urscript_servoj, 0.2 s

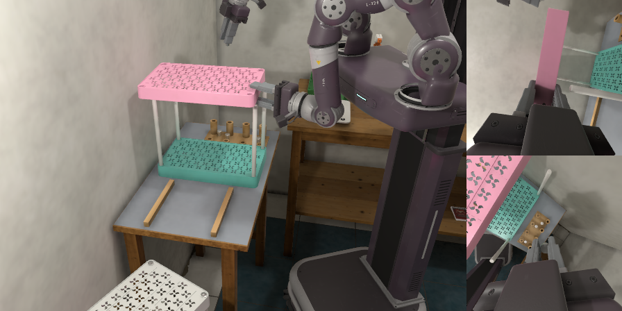R joints 31 11 10 116 0 25 -50, 402 -395 408, 26 -16 -95, 30 -92 24, 17. L joints -31 27 66 98 -18 -101 -92, 392 -91 335, 66 -75 1, 0 -2 -100, 34. Torso joints 802. Base. Camera 738 990 819, -21 -83 -52, -97 25 -1
servoj([0.5425, 0.1909, 0.1733, 2.0320, -0.0002, 0.4319, -0.8795]) # right
rq_move(208) # right
servoj([-0.5434, 0.4647, 1.1503, 1.7043, -0.3143, -1.7556, -1.6134]) # left
rq_move(163) # left
set_torso([0.802])
set_base([0.000, 0.000, 0.0000])

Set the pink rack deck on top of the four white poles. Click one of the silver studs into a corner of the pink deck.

servoj([0.5421, 0.1908, 0.1721, 2.0321, 0.0007, 0.4324, -0.8799]) # right
rq_move(254) # right
servoj([-0.7288, 0.4801, 1.1414, 1.6821, -0.1391, -1.7528, -1.5818]) # left
rq_move(254) # left
set_base([0.000, 0.000, -0.0002])
